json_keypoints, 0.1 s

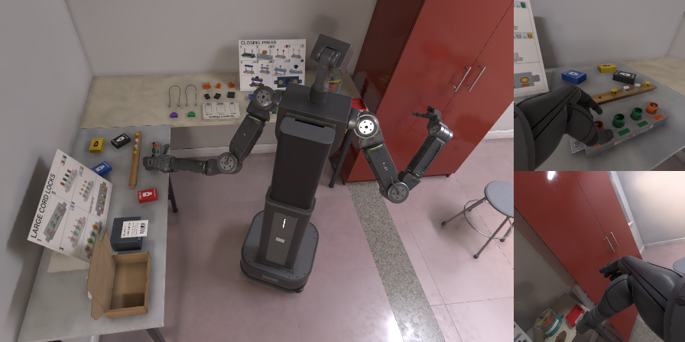R 345 -460 367, 66 68 -32, 72 -70 1, 81, tips 13 -10 103, 18 89 104, 3 90 105, -11 90 102, -24 88 86. L -115 708 46, 61 28 -74, 39 -92 -3, 19, tips 13 -17 104, 13 -61 105, 6 -36 62, -8 -34 55, -18 -32 50. Base. Camera -1031 -50 1309, 63 15 -77, 30 -95 6
{"right": {"points": [264.9, -541.3, 405.0, 308.6, -425.1, 366.1, 380.5, -495.4, 367.0], "thumb": [12.5, -10.4, 103.3], "index": [17.8, 89.0, 104.3], "middle": [3.3, 89.6, 105.3], "ring": [-10.6, 89.9, 102.2], "little": [-23.6, 87.9, 85.8]}, "left": {"points": [-188.5, 674.3, 134.9, -108.0, 689.8, 45.1, -122.9, 725.5, 46.2], "thumb": [13.1, -17.4, 104.4], "index": [12.9, -61.0, 105.2], "middle": [5.5, -36.3, 62.2], "ring": [-8.4, -33.7, 55.3], "little": [-17.9, -32.3, 49.9]}, "base": [0.0, 0.0, 0.000]}

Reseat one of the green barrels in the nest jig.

{"right": {"points": [265.2, -541.0, 405.2, 308.8, -424.8, 366.2, 380.8, -495.1, 367.0]}, "left": {"points": [-162.2, 702.0, 146.3, -83.2, 702.6, 53.9, -92.0, 740.4, 54.7], "thumb": [13.2, -17.5, 104.5], "index": [12.9, -60.9, 105.2], "middle": [5.5, -36.3, 62.3], "ring": [-8.4, -33.8, 55.3], "little": [-18.1, -32.5, 49.3]}}
